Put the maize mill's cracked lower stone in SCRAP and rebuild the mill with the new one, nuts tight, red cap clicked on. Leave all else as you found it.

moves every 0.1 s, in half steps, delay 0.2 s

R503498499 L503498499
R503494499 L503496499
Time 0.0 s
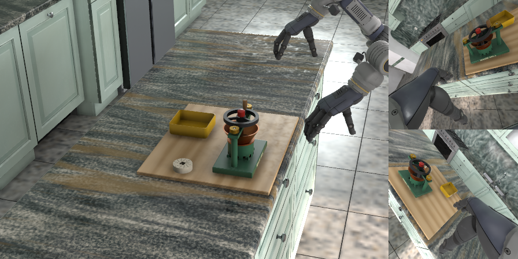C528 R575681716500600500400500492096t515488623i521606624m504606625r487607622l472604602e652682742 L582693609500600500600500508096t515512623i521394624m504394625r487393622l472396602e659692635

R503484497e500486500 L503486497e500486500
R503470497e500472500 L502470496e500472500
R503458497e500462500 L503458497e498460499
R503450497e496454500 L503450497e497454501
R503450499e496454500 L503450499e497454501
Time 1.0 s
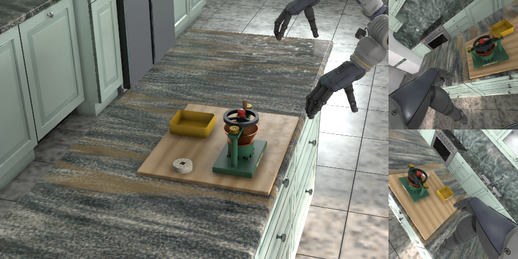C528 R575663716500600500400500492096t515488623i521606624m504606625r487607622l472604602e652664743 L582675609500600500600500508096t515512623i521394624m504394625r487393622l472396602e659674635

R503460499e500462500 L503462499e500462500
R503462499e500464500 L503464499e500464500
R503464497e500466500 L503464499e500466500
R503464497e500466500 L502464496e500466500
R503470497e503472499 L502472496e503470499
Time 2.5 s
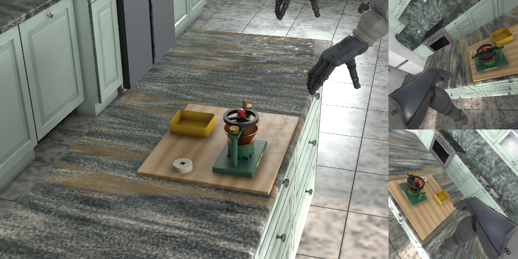C528 R575648717500600499400500493096t515488623i521606624m504606625r487607622l472604602e652649741 L581660609500600500600500507096t515512623i521394624m504394625r487393622l472396602e657659633

B538530474
B544535471
B547537469
B548537468
B546535469
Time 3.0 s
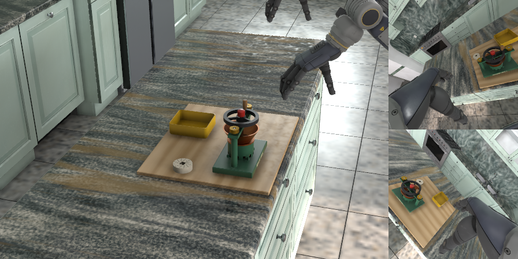C528 R563648708500600500400500503096t515488623i521606624m504606625r487607622l472604602e643649726 L559661600500600500600500497096t515512623i521394624m504394625r487393622l472396602e638659618

B541532472
B534527477
B525521482
B516513489
hold
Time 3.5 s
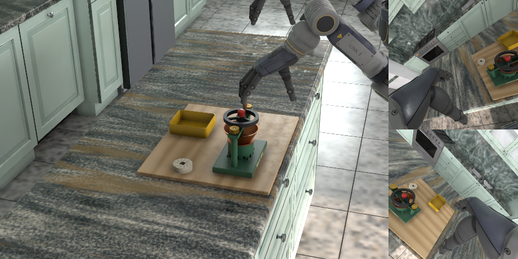C528 R552649702500600500401500513096t515488623i521606624m504606625r487607622l472604602e635649712 L537661595501600500599499487096t515512623i521394624m504394625r487393622l472396602e619659605

hold
hold
hold
hold
hold
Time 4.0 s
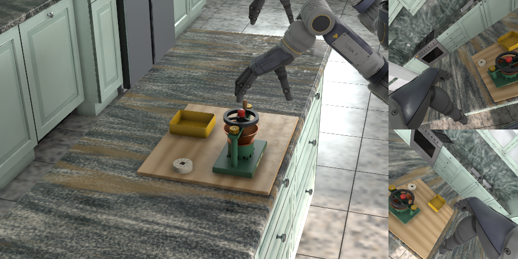C528 R553648703500600499401500514096t515488623i521606624m504606625r487607622l472604602e634649711 L538660596500600500599500486096t515512623i521394624m504394625r487393622l472396602e618659605

R500498496m500499500 L500500496
Ri498500500m500485500r500492501l500499501
Ri496500500m500453485r500462496l502480507
Ri495500500m501445465r502437471l505448498
Rm502459453r502447450l507438471
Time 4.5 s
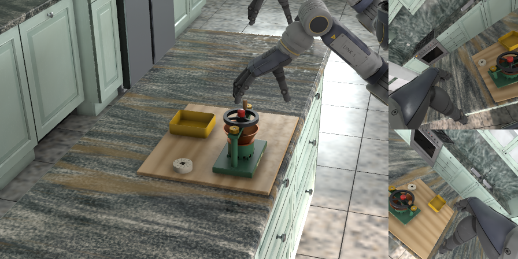C528 R552648703500600500401500514092t515488623i519606624m504585623r487592623l472599605e634649711 L537660596500600500599500486096t515512623i521394624m504394625r487393622l472396602e617659605

Ri498500500m502483465r502475452l505460452
Rl502487464
Rm501499495l500500483
hold
R503498497m500500499r501500498l500501497
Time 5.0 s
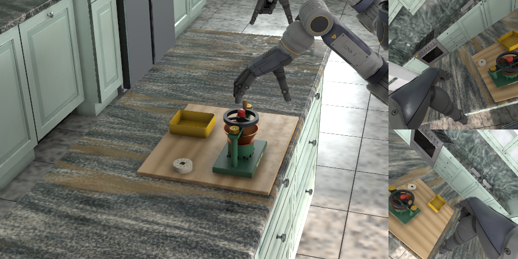C528 R552648702500600500401500514072t515488623i515605624m506544575r490540568l478538563e634649711 L536661596500600500599500486096t515512623i521394624m504394625r487393622l472396602e617659605

R498498495501500503500
R487498490502498505500r500500499e484512498
R476498484502496505500e465520496
R468498478503496508500l501500500e457530493
R460496475504496510500e446534489
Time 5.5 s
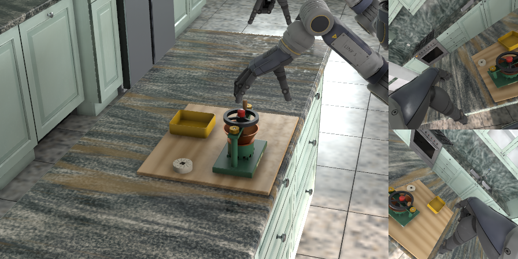C528 R549648701497600501401497512072t515488623i515606624m506544574r490540566l478539560e630652711 L537660596500600500599500486096t515512623i521394624m504394625r487393622l472396602e617659605

R456498469504496512500e436538482
R452500463503496514500e433548475
R448502457500496515500e426552465
R448506453500498515500e425552456
R449512451499500513500e425556445
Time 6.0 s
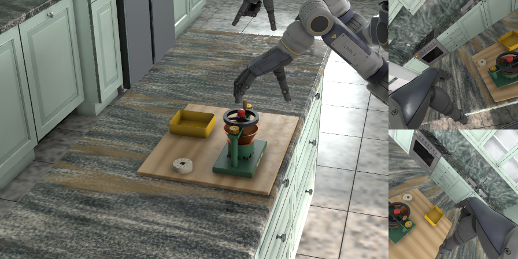C528 R535649693485599503401485508072t515488623i515606624m506544574r490540566l479539560e612663705 L537660596500600500599500486096t515512623i521394624m504394625r487393622l472396602e617659605

R452516448495502511500e426560433
R456524443494504508500e432560423
R463534444493506506500e444560416
R470542442493508501500e455558410
R478550443494508498500e466554408
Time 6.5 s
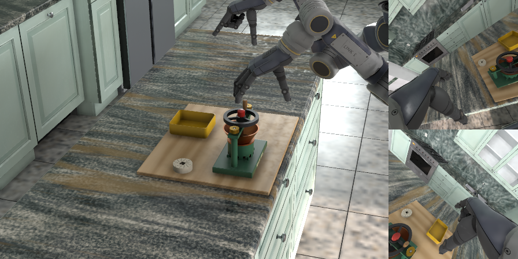C528 R521655679476597499403476512072t515488623i515606624m506544574r490540566l479539560e593679686 L536661596500600500599500486096t515512623i521394624m504394625r487393622l472396602e617659605

R488556445496510494500e480550407
R495562448495510491500e491546412
R505564452496510488500e499542418
R511564457500510485500e508536423
R516560461502510486500e515530433
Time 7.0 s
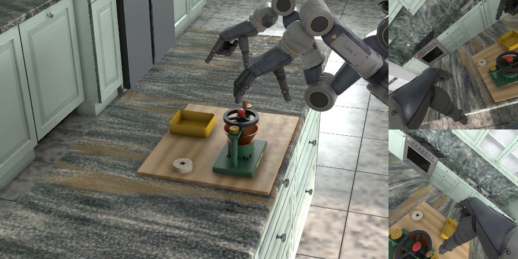C528 R518672664483598495404484521072t515488623i515606624m506544574r490540566l479539560e588693661 L537661596500600500599500486096t515512623i521394624m504394625r487393622l472396602e618659605

R521556465503510486500e519528443
R524550473503508486500e522522453
R524542479503506488500e520516463
R520534482505506489500e517514470
R516524487504504491500e513510479
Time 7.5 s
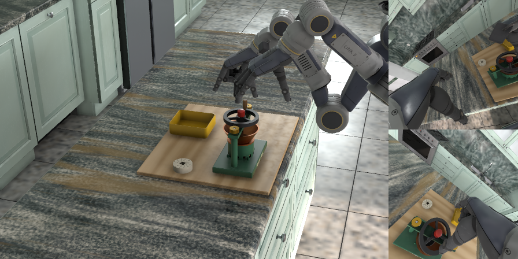C528 R524687656495600498404496529072t515488623i515606624m506544574r490540566l479539560e594700646 L537660596500600500599500486096t515512623i521394624m504394625r487393622l472396602e618659605

R512514492502502494500e507504488
R507506494
hold
hold
hold
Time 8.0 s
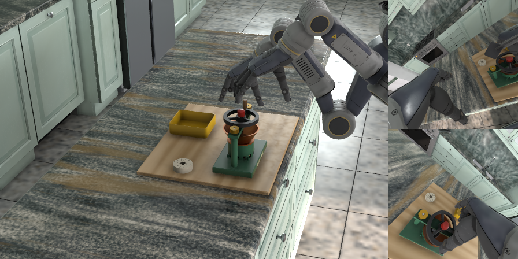C528 R526691655500600500405500531072t515488623i515606624m506544574r490540566l479539560e596702642 L537660596500600500599500486096t515512623i521394624m504394625r487393622l472396602e618659605

hold
R503496497
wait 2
R503498497
hold
L501500498500502500500
R502504496 L499506502502508501500
R502508496t500504501i500496501 L497512507504516502500
R503510497t500512501i500489501 L493524517507532505500
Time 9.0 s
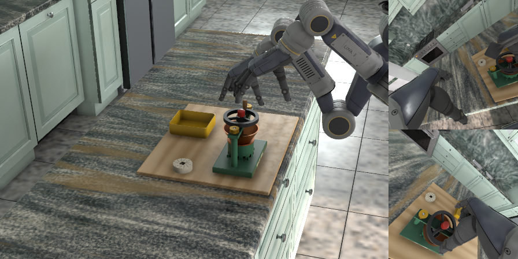C528 R527691655500600500405500531072t515488623i515606624m506544574r490540566l479539560e596702642 L536661596500600500599500485096t515512623i521394624m504394625r487393622l472396602e617659605

R503510497i500488501 L488536525510546506500
Rt500513500i500487500 L483544530514554508500
R501500498t500512500i500487500 L482550534514558508500e478514495
Rt500513500i500487500 L481550535514560508500e470512494
Rt500513500i500487500 L481550535514562508500e457510493
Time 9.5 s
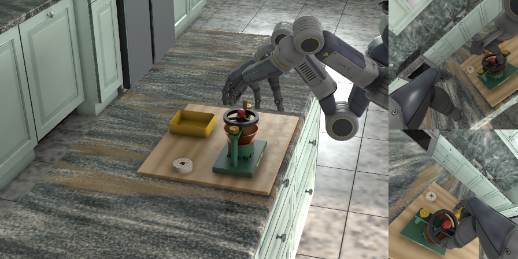C528 R527693654500600500405500531049t515503624i515589625m506544574r490540566l479539560e598703642 L533670603497600509585507448096t515512623i521394624m504394625r487393622l472396602e614663603

Rt500512500i500489500 L482550534516562509500
Rt500509500i500495500 L481550535516562509500
Rt500502500i500497500 L481550535513562510500
Rt500502500 L481552535514562508500
Rt500503499i500495499l500500499 L481552535514562508500e432504476
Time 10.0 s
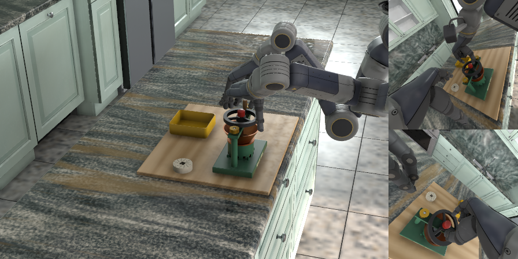C528 R527693655500600500405500531023t515520624i516573625m506544574r490540566l479539560e598703642 L527684615499597524541522411096t515512623i521394624m504394625r487393622l472396602e600667600

Rt501516497i501483497m500500497r500500498l500500498 L479550535514560508500e429500473
Rt500505499i500496499m500500499r500500499l500500499 L482546534514556508500e430500469
Rt499497501i499505501m500500501r500500501l500500501 L483540530512550507500
Rt499492502 L489528521508536506500
Rr500500501 L495516511505520504500
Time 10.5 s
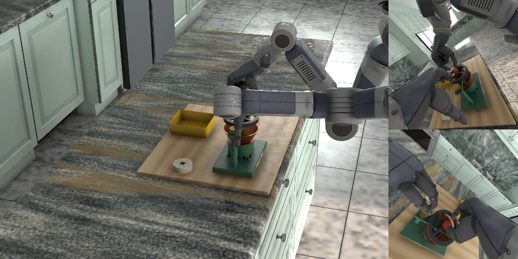C528 R527693655500600500405500531010t516529623i516564624m506544573r490540565l479539559e598703642 L522698625509594534485535407096t515512623i521394624m504394625r487393622l472396602e582668592

L500506504504510502500
hold
hold
hold
hold
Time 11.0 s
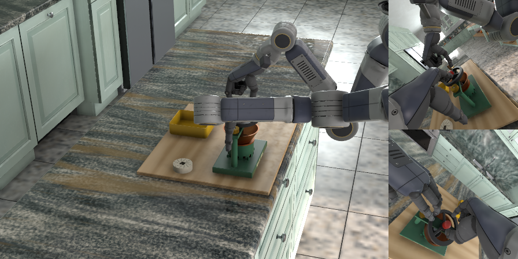C528 R527693655500600500405500531021t515522625i515571625m506544574r490540566l478539560e598703642 L520702628512593536471538412096t515512623i521394624m504394625r487393622l472396602e578668590

hold
hold
L504498495
L506498496
hold
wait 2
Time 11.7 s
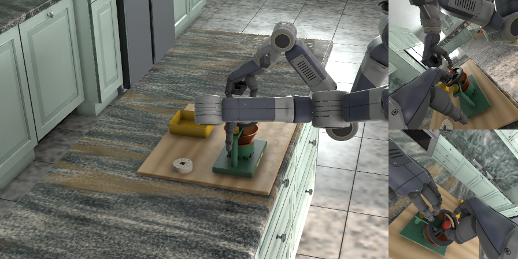C528 R527693655500600500405500531021t515522625i515571625m506544574r490540566l478539560e598703642 L521701628512593536471538412096t515512623i521394624m504394625r487393622l472396602e578668590

R503506497 L503504499499500502500
R503514497 L506510500
R503522497502498501500 L509516499
R504526500t500506500i500496500 L509520499500498500500
R503522499t501512500i501489500 L505520498
R501512498t500509500i500491500 L503516499
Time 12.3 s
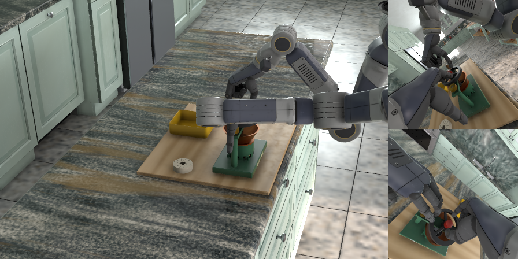C528 R527697654500600501405500530020t515522625i515571625m506544574r490540566l478539560e602705641 L521704628512593535471537412096t515512623i521394624m504394625r487393622l472396602e580670590

Rt501511497i501490497m500500499r500500499l501500499 L501512498
Rt503524491i504477491m500500497r500500497l501500497 L502508496
R503500499t505538481i507465481
R503500499t505539480i507463480m500500497r500500497l501500497
Ri507462479m500500497r500500497l501500497 Lm500503501
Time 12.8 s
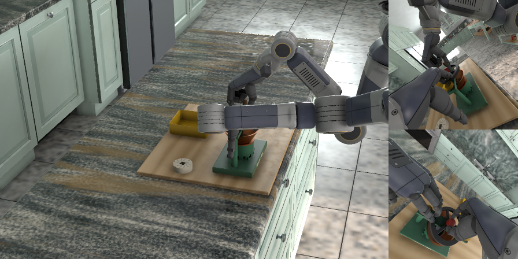C528 R527700654500600501405500530006t516532624i516563625m506544572r490540564l479539558e604705641 L522708628511593536472538412096t515512623i521394624m504392625r487393622l472396602e580671589

Rm500500497 Lm500504501
Rm500500497r500500497l500500498
Rm500500497r500501497l500500498 Lm500505501
hold
R502500501m500500497r500501498l500501498 Lm500506502
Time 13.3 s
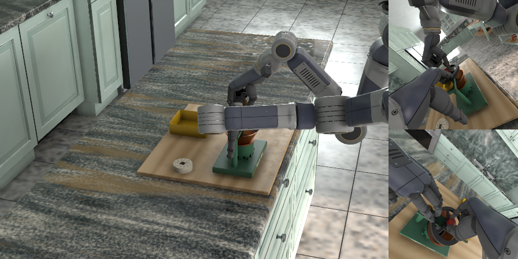C528 R527700654500600501405500530005t515533624i515563625m507544568r490540560l479539554e604706641 L522708628511592536472538412096t515512623i521394624m504391625r487393622l472396602e580671589

hold
Rm500500497r500501498 Li500501501m500507502
hold
Rm500501498r499501499l500501499
R502498501 L503504499i500499500m500508502
R502494501 L503506499m500508501
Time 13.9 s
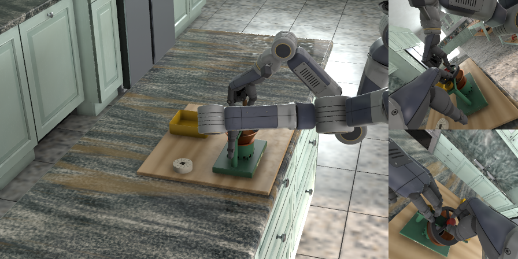C528 R527700654500600501405500530005t515533624i515563625m507544563r490541557l478541552e604706641 L522708628511592537472538412096t515512623i521396625m504392625r487393622l472396602e580671589

R502488501r500502499 L503508499i500498499
R503482499
R503480499 L503508499m500507501
R500484500
R500490500 Lm500507502
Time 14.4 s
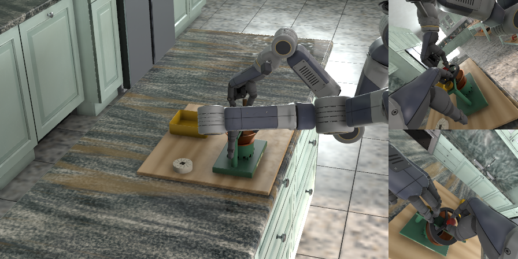C528 R527697655500600501405500531006t515534624i515563625m507545562r490543556l478541551e601705642 L522708629511592537472539412096t515512623i521394624m504394625r487393622l472396602e580671589

hold
Li500501501
hold
hold
R502496494t504535483i507465482 L503494499m500506502
R503494488t503528488i506471487 L503480497
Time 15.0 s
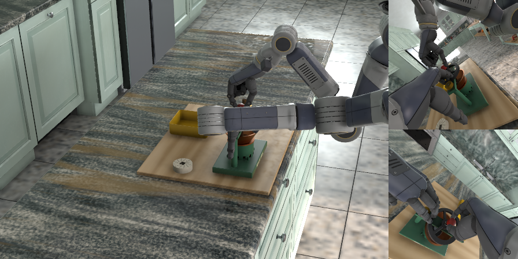C528 R527695655500600501405500530006t515534624i515563625m507545562r490543556l478541551e600704642 L522708629511592537472539412096t515512623i521394624m504394625r487393622l472396602e580671589

R508496471t502524490i504475490 L504458491496498500500m500504501e502482512
R512500449t502520492i504479492 L506442481496494500500m500497499e504476517
R517510427t502518494i501481493 L513446458496488500500m500495498
R520522413t506514495i495483493 L518462434494482498500m500495499
R519534417t508514496i499484495 L517480421493478497500m500497499e516508504
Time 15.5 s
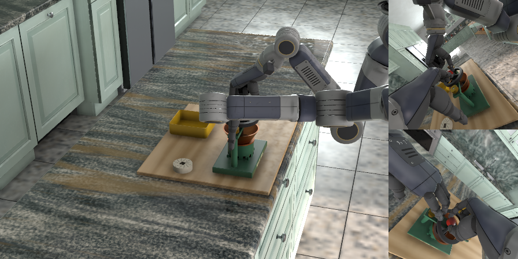C528 R529696644500600501405500531005t511534623i519563625m507545562r490543556l478541551e602705639 L522697624509593535476536410096t515512623i521395624m504397626r487393622l472396602e582668592

R515544431i501485495 L514490417490474498500e512464524
R514558441498502499500t503515496i502486496 L517496412488472497500e507416542
R513576447t500514496 L524498404489472495500e496408535
R511586453i502487496 L527498398489470495500e488426519
R509586463t500513496 L524498395486470497500e481446505
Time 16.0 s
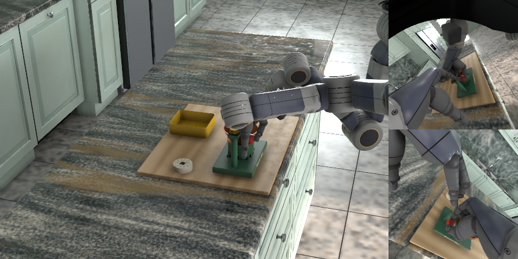C528 R533711625500600500405500531007t517532624i515563625m507545562r490543556l478541551e615709637 L527694600504596528501528404096t515512623i521395624m504394625r487393622l472396602e585656599

R506582474 L522498392486470497500e470450494
R504578484 L521498392486468497500e463446489
R503564493 L520498394486468497500e455442479
R503548499 L522498394488468497500e449436472
R502530501t500506498i501493498 L522498394488468497500e444434462
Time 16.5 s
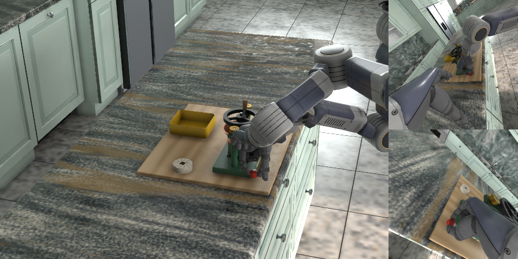C528 R534733619500600500405500531007t516532624i515563625m507545562r490543556l478541551e627710638 L533694570500598518532517407096t515512623i521395624m504394625r487393622l472396602e577641598

R503516499t500499500i500499500 L522496394486468497500e445436454
R503506499t500499500i500502500 L520496394486468497500e445434445
Rt500498500i500503500 L520498394488468497500e444434436
Rt500497500i500504500 L520498398488470497500e449452434
Rt500492500i500508500m500499503r500499502l500499501 L518498408489472495500e459484447
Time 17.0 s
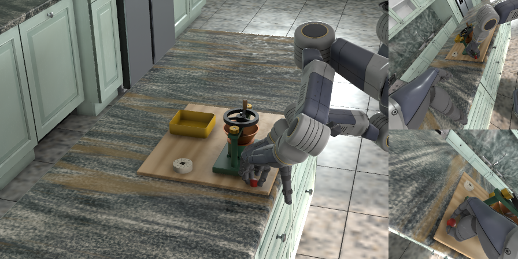C528 R534737619500600500405500531010t516530624i515565625m507545562r490543556l478541551e629710638 L538693541498600507560507420096t515512623i521395624m504394625r487393622l472396602e561622584

Rt500490500i500510500m500498507r500496504l500499504 L514496428491478496500e470502457
Rt499490500i499510500m500498507r500499505l500499503 L512498451493486497500
Rt499492500i499507500m500500506r500499503l501499505 L507498473496492500500
Ri499505501m499501505r500501504l501499504
Rt500502500i500501500m499501504r500499505l501499504
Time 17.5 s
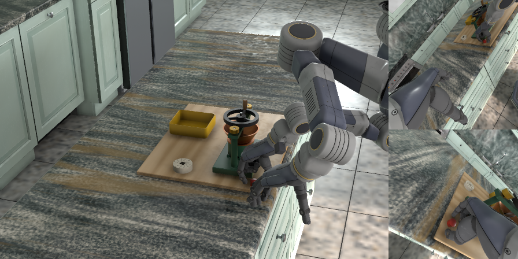C528 R534738619500600500405500531024t515520624i515574625m507543570r490541561l478540555e629710638 L542693523500600500573500432096t515512623i521395624m504394625r487393622l472396602e553621573

Rt501510499i501494500m500500501r500499503l501500502
Rt501516498i501488498m500500497r500500498l500501498
Rt501515497i502486498r500500497l501500497
Ri501489498m500500497r500500497l501500497 L502500501
Rt499489502i499507502m500499503r500500502l500500502 L503500503
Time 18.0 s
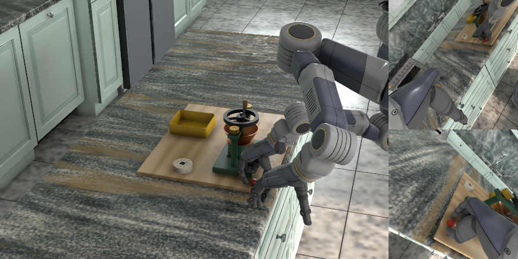C528 R534738619500600500405500531008t516532622i516565624m506543570r490541562l479540557e629710638 L541693523500600500573500432096t515512623i521395624m504394625r487393622l472396602e553621573

Rt498486503i498509502r500501504
Rt499486502i498510501
Rt500496501i499508501m500501502r500500502l500500502
Ri499505501
R500500500t500502500
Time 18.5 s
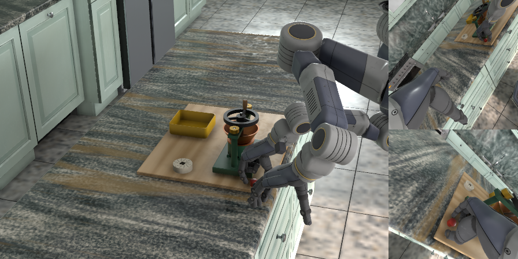C528 R534737619500600500405500531024t515519625i515573625m506543573r490541565l478540559e629710638 L542693524500600500573500432096t515512623i521395624m504394625r487393622l472396602e554621574

R500494500
R502484501
R502462501i500498499
R502442501i500496499
R503424499 L503498499
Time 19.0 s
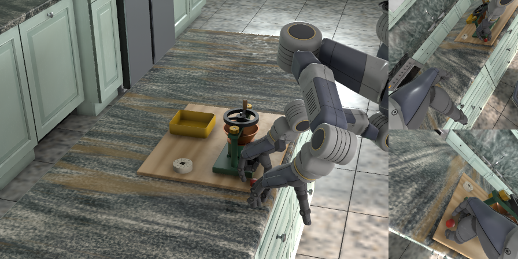C528 R534733619500600500405500531024t515521625i514575626m506543574r490541566l478540560e628710638 L541693524500600500573500432096t515512623i521395624m504394625r487393622l472396602e554621574

R503412499t500501500i500498500
R502408501
R500408500
R500408500
R501410503500498500500
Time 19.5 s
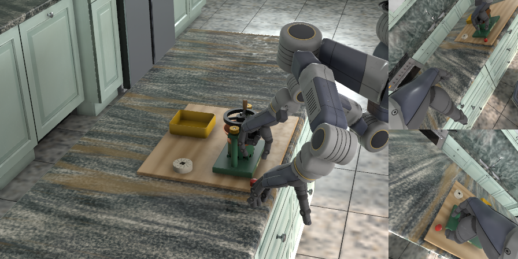C528 R534710619500600500405500531021t515522625i515572626m506543574r490541566l478540560e614709636 L541693523500600500573500432096t515512623i521395624m504394625r487393622l472396602e554621574

R501422513500492500500
R498440532500486500500
R491462555500480500500
R487480573500478500500
R485494589500486500500
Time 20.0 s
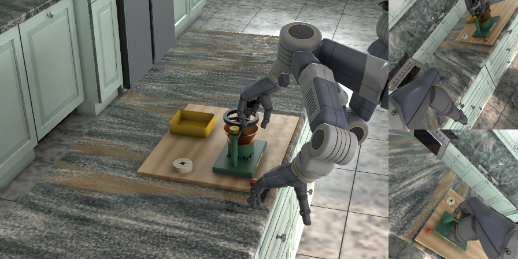C528 R533691626500600500402500521021t515522625i515572626m506543574r490541566l478540560e599704635 L541693523500600500573500432096t515512623i521395624m504394625r487393622l472396602e554621573

R483502595500498500500
R486504587500512500500
R489504573502522501500
R491502553502520501500
R496500531501514503500
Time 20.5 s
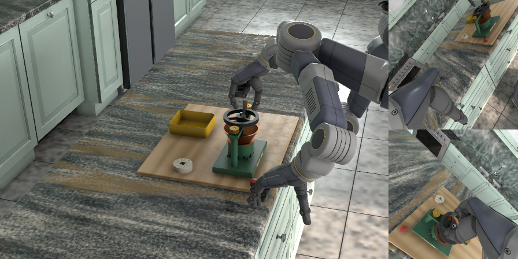C528 R528691650500600500403500524021t515522625i515572626m506543574r490541566l478540560e597703641 L541693524500600500573500432096t515512623i521395624m504394625r487393622l472396602e554621573

R500498515501508503500
R503500503500504500500
hold
hold
hold
